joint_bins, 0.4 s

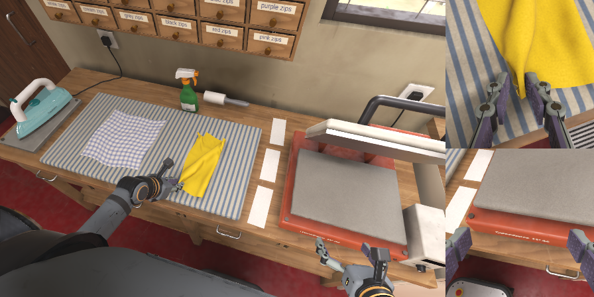R joints -60 40 134 -16 -22 -133, 324 -238 969, 77 17 -61, 19 -98 -4, 106. L joints -27 25 105 33 -43 162, 407 277 847, 54 -18 -82, -32 -95 0, 25. Torso joints 867. Camera 119 20 1589, 54 16 -83, 29 -96 0

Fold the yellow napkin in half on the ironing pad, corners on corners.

128 128 128 128 128 128 255 128 124 130 124 125 129 79 128
